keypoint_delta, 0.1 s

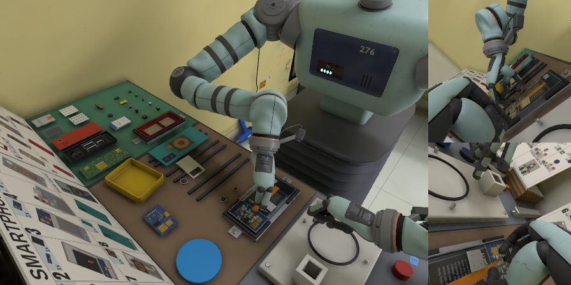R 111 499 392, 0 100 -4, -19 -4 -98, 13, tips 14 21 90, 15 57 92, 6 37 62. L 202 459 313, -34 89 30, 74 45 -50, 0, tips 18 -37 67, 15 -38 104, 5 -37 62. Base. Camera 537, 0 64 77, 100 -1 0

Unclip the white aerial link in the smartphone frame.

R494499500497499506507499496t500500500i500500500m500500499 L500500500t500500500i500500501m500500500 B500500500
